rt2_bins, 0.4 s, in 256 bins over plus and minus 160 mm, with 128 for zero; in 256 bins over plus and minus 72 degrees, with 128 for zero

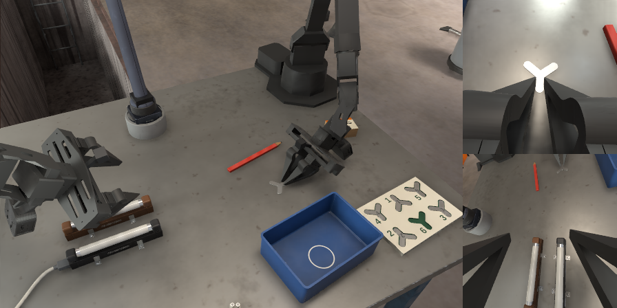R 313 -142 168, -24 68 -70, 96 4 -29, 66. L 345 190 11, -2 -65 -76, -100 5 -1, 9. Camera 740 -198 598, -62 38 -69, 52 85 0

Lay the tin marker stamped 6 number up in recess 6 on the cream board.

0 128 128 128 128 128 128 0 127 129 140 130 129 129 235
